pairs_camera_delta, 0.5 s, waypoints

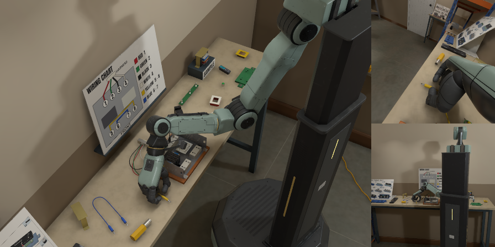R -86 265 1753, 24 76 61, -50 63 -60, 8, tips 22 37 129, 24 76 131, 8 52 89, -13 48 80. Base. Camera 1472, 0 -69 -73

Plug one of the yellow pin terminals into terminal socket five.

position x=+0 y=+8 z=+8 rotation rx=+0.2 ry=-0.5 rz=+0.1 grip=+1 thumb thumb_x=+0 thumb_y=+0 thumb_z=+0 index index_x=+0 index_y=+0 index_z=+0 middle middle_x=+0 middle_y=+0 middle_z=+0 ring ring_x=+0 ring_y=+0 ring_z=+0 | base forward=+0 left=+0 turn_left=+0.0
